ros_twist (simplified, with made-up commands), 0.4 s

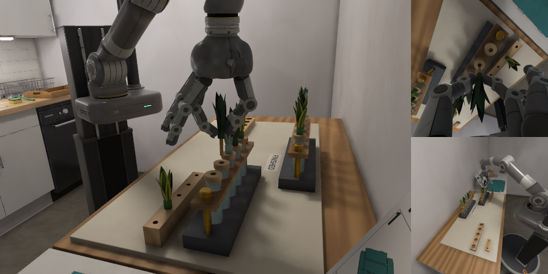R 729 -47 223, -13 5 -99, -48 -88 2, 11, tips 0 -19 176, 30 101 173, 0 15 178, -30 107 171. Camera 1143 -422 380, -74 60 -30, 64 77 -5

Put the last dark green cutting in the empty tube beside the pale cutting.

twist: {linear: {x: 0.001, y: 0.000, z: -0.009}, angular: {x: 0.00, y: 0.00, z: 0.00}}
gripper: {position: 0.000}
thumb: {thumb_x: 0.000, thumb_y: 0.000, thumb_z: 0.000}
index: {index_x: 0.000, index_y: 0.000, index_z: 0.000}
middle: {middle_x: 0.000, middle_y: 0.000, middle_z: 0.000}
ring: {ring_x: 0.000, ring_y: 0.000, ring_z: 0.000}
